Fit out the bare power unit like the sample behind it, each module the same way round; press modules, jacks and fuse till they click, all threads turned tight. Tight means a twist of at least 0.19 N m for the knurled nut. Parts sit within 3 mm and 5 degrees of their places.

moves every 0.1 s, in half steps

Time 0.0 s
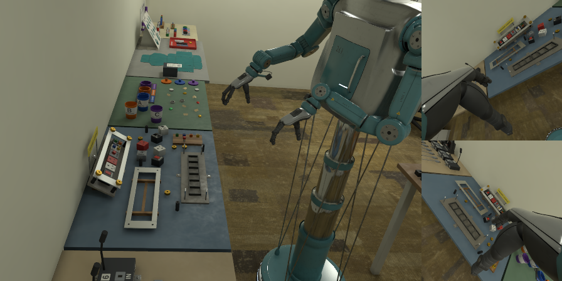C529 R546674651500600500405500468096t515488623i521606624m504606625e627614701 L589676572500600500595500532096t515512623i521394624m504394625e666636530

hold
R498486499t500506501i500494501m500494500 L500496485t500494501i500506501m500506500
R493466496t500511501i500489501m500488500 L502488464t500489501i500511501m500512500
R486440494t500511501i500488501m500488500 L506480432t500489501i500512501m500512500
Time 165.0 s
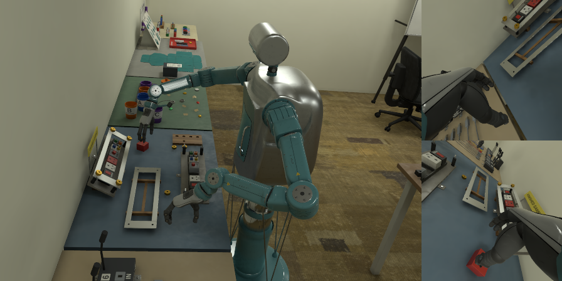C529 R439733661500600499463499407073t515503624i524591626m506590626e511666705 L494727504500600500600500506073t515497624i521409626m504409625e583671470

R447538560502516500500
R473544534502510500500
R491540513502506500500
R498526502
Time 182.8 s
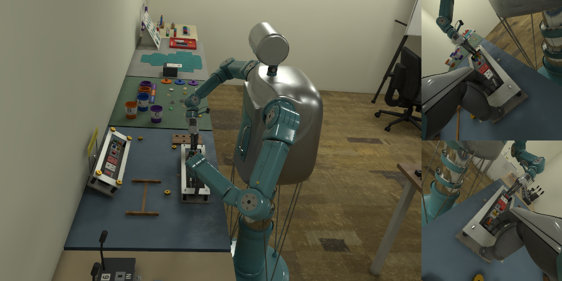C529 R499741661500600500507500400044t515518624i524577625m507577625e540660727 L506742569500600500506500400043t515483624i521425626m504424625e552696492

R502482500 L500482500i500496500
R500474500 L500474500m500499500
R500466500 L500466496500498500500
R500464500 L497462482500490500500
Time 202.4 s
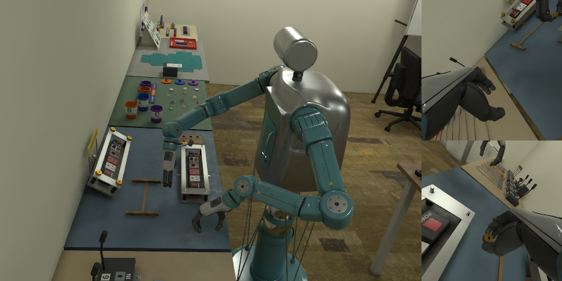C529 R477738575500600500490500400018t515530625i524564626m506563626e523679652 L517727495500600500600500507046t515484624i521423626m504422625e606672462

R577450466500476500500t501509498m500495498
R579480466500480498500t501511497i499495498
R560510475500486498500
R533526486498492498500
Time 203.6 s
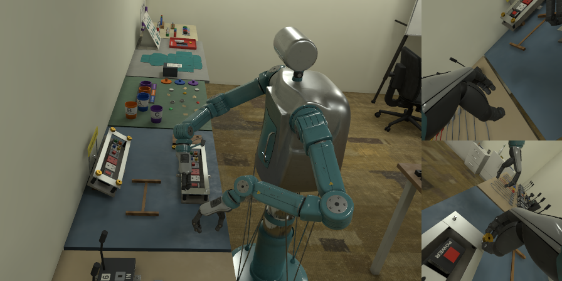C529 R494736568501600499506499400018t515530624i524564625m506563625e525681653 L518727495500600500600500507046t515484624i521423626m504422625e606672462

R500504500
R500508500
R500508500
R500506500
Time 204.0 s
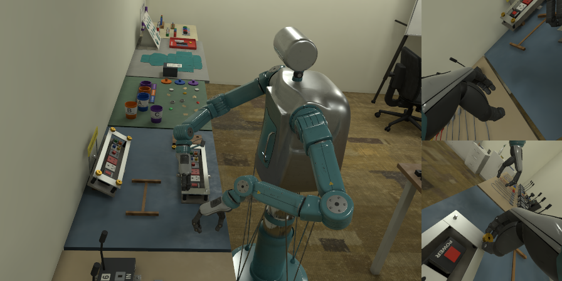C529 R494738568501600499506499400018t515530624i524564625m506563625e525681653 L518727495500600500600500507046t515484624i521423626m504422625e606672462

R500504500
hold
hold
hold
R500504500
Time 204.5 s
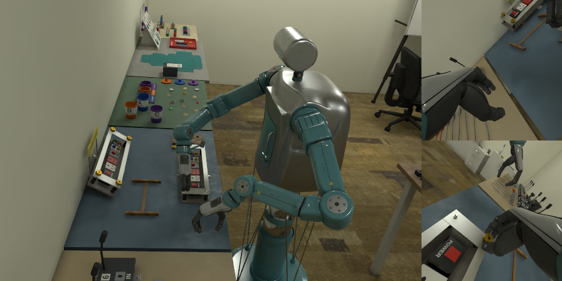C529 R494738568501600499506499400018t515530624i524564625m506563625e525682653 L518727495500600500600500507046t515484624i521423626m504422625e606672462

R500506500
R500506500
R500504500500504500500
R500502500500526500500
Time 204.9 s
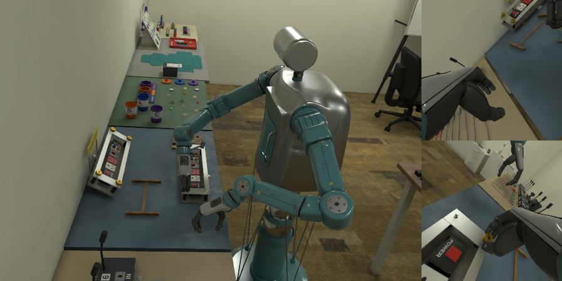C529 R494739568501600499505499400018t515530624i524564625m506563625e526682653 L518727495500600500600500507046t515484624i521423626m504422625e606672462

R500502500500552500500
R500502500500576500500t501509498e522528528
R500502500500588500500t502510497i499496499m500495498
R500502500500596500500t502512497
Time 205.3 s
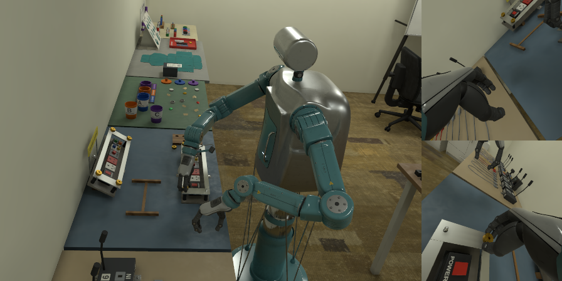C529 R494739568501600499459500409018t515530624i524564625m506563625e529687657 L518727495500600500600500507046t515484624i521423626m504422625e606672462

R500502500500598500500
R500502498500590502500t501511497
R500500498502574502500
R500500500502546500500
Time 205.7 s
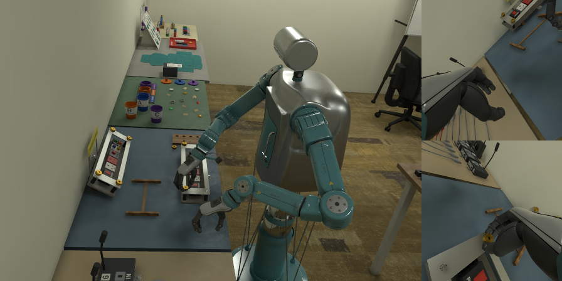C529 R494739568500600499413499450018t514530624i524564625m506563625e537696651 L518727495500600500600500507046t515484624i521423626m504422625e606672462

hold
R498502500500504500500
hold
hold
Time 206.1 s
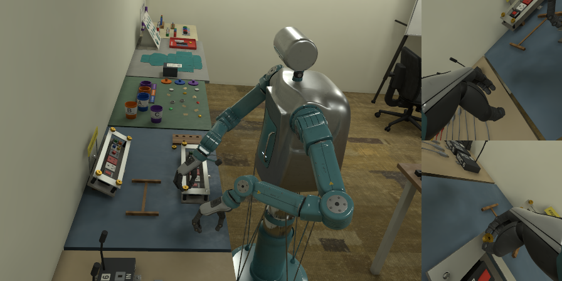C529 R494739568500600499409499458019t514530624i524563625m506563625e538697649 L518727495500600500600500507046t515484624i521423626m504422625e606672462

R498500500t501506498i500498499m500497499
Rt500501500i500499500m500499500
Rt500499500i500501500m500501500
R500498500t500499500i500502500m500502500
R500496500t500499500i500503500m500503500
R500494500t500498500i500503500m500503500
R500488500t501492500i500508500m500508500
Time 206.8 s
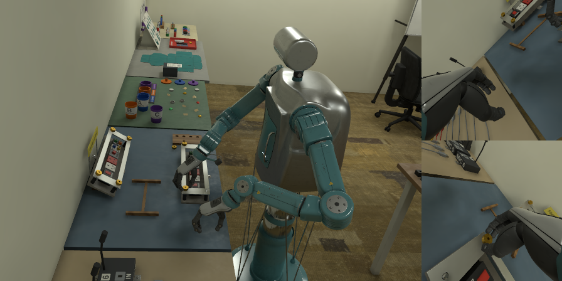C529 R494739568500600499409499458024t514527625i524566625m507566625e538697649 L517727495500600500600500507046t515484624i521423626m504422625e606672462

R500480500t501490500i500509501m500509500
R500474500t501493500
R500474504m500504500
R496480528500496500500
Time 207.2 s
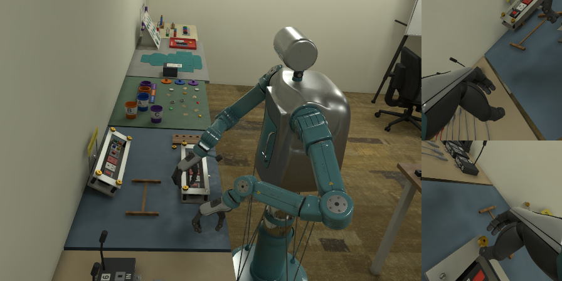C529 R494734568500600499409499458041t515519625i524575626m507574625e537696649 L518727495500600500600500507046t515484624i521423626m504422625e606672462

R487490559500494500500
R481496593500490500500
R477500615500488498500e504482611
R476500625500486498500e509472619
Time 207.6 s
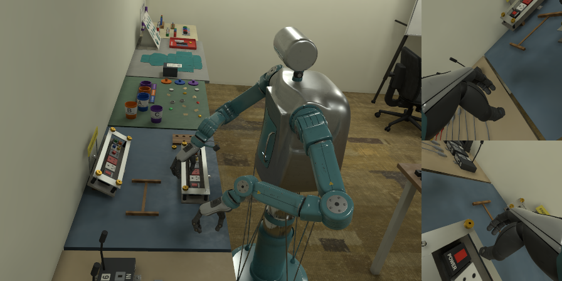C529 R491732586500600499412499452042t515519625i524575626m507575625e537694666 L517727495500600500600500507046t515484624i521423626m504422625e606672462

R474500626500486500500e517466616
R474500626502486500500
R474500628502486500500
R474500628500486498500
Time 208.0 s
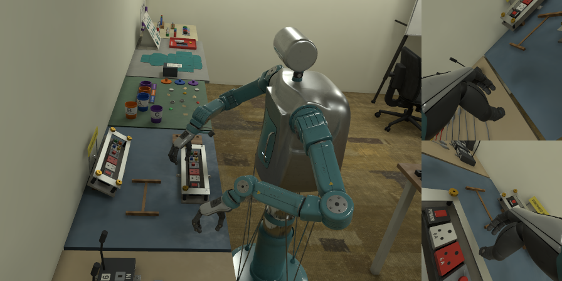C529 R486732612500600500418500443042t515519625i524575626m507575625e542686690 L518727495500600500600500507046t515484624i521423626m504422625e606672462

R474500628500486498500
R474500626500486500500
R474500626500486500500
R474502626500488500500
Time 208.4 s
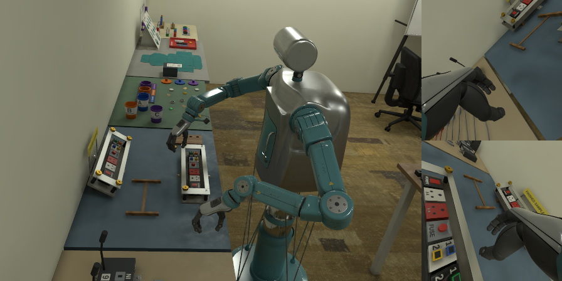C529 R481732639500600500424500435042t515519625i524575626m507575625e550675705 L518727495500600500600500507046t515484624i521423626m504422625e606672462

R474502626500488500500
R475506622500486500500
R477514615500486500500
R483530591502488500500
